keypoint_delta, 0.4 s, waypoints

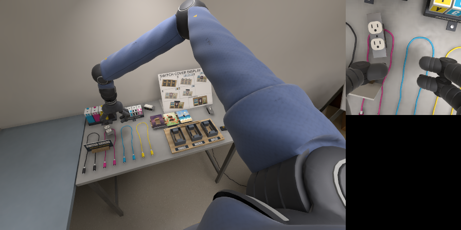R -354 661 640, -13 98 13, 90 6 43, 43, tips 0 -34 160, 15 32 161, -15 32 160. Base. Head -32 43. Camera 1638, 0 69 73, 100 0 0

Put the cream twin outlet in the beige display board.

R426517520517506474517501493t500500499i500500500m500500500 B500500500
